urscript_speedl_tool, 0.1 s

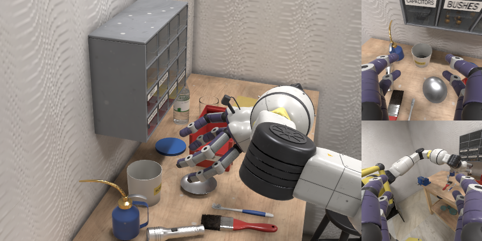R 778 575 1243, -77 7 -64, -61 22 76, 202, tips 29 -117 235, 29 116 235, -29 116 235, -29 -116 235. L 47 798 1228, -84 55 3, 4 0 100, 141, tips 30 84 234, 29 -83 234, -29 -83 234, -29 83 234. Camera 971, 1 49 87, 100 -2 0

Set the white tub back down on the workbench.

halt
